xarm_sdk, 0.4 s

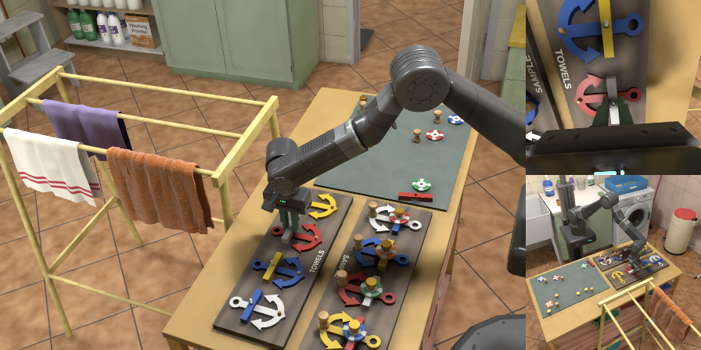R 687 187 57, 0 0 -100, 100 1 0, 15. Base. Camera 199 1127 1109, 39 -67 -64, -90 -41 -12
arm.set_servo_cartesian([686.9, 186.7, 56.9, -179.9, 0.1, 90.6])
arm.set_gripper_position(117)
base.move(0.0, 0.0, 0.0)

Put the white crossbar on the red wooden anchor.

arm.set_servo_cartesian([686.6, 186.1, 45.7, -179.9, 0.1, 90.6])
arm.set_gripper_position(70)
base.move(-0.1, 0.1, 0.0)
